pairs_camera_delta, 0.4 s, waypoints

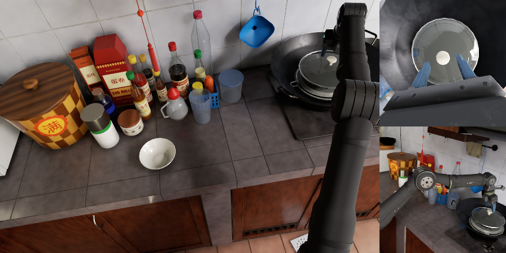R 564 -285 1085, 23 31 92, 95 15 -28, 66. Camera 1821, -13 -61 -78

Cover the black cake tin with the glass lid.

position x=-37 y=+44 z=-98 rotation rx=-0.1 ry=+0.0 rz=+0.1
